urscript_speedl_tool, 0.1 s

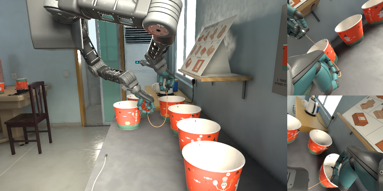R 113 207 1013, 0 100 1, 70 -1 71, 0, tips 18 39 105, 19 55 107, 7 45 63, -10 43 56. L 10 329 1015, 0 100 0, -99 0 17, 0, tips 18 -38 105, 19 -55 107, 7 -45 62, -10 -42 56. Base. Camera 453, -1 21 98, 100 2 0

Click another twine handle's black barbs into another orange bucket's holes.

speedl(in_tool([-0.176, -0.135, 0.057, -0.01, 0.02, 1.06]), a=5) # right
rq_move(255) # right
set_thumb([0.000, 0.000, 0.000]) # right
set_index([0.000, 0.000, 0.000]) # right
set_middle([0.000, 0.000, 0.000]) # right
set_ring([0.000, 0.000, 0.000]) # right
speedl(in_tool([-0.230, -0.014, -0.171, -0.03, 0.00, -0.91]), a=5) # left
rq_move(255) # left
set_thumb([0.000, 0.000, 0.000]) # left
set_index([0.000, 0.000, 0.000]) # left
set_middle([0.000, 0.000, 0.000]) # left
set_ring([0.000, 0.000, 0.000]) # left
set_base([0.000, 0.000, 0.00])
